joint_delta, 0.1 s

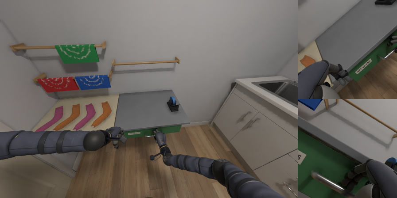R joints 37 18 -96 58 -72 -54 147, 587 -49 709, 70 27 -66, 66 9 74, 28, tips 15 24 124, 24 68 125, 6 66 124, -10 41 64, -22 40 58. L joints 77 58 -106 133 28 -67 91, 429 169 907, -1 -8 -100, -100 5 0, 56, tips 15 -11 125, 23 -82 126, 6 -82 125, -10 -40 66, -21 -39 59. Torso joints 733. Base. Head 0 39. Camera 136 0 1456, 78 0 -63, 0 -100 0

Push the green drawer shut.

R500500500501500500499503t500500500i500500500m500507502r500500502l500500500 L500500500500500500500500t500500500i500500500m500500500r500500500l500500500 B500500500
